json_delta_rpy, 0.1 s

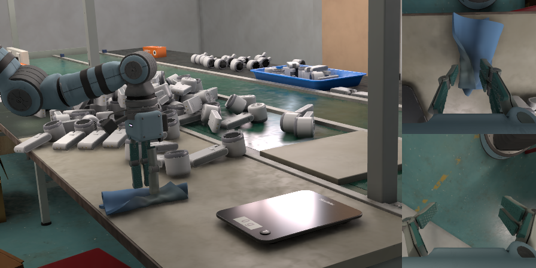R 430 -354 848, 0 0 -100, 0 100 0, 120. L 443 340 797, 1 -1 -100, -70 71 -2, 46. Camera 908 -738 1163, -30 93 -23, 95 29 -6

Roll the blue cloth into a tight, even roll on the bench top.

{"left": {"position": {"x": 0.3, "y": -0.8, "z": -8.5}, "rotation": {"roll": 0.8, "pitch": 0.8, "yaw": 0.0}}}
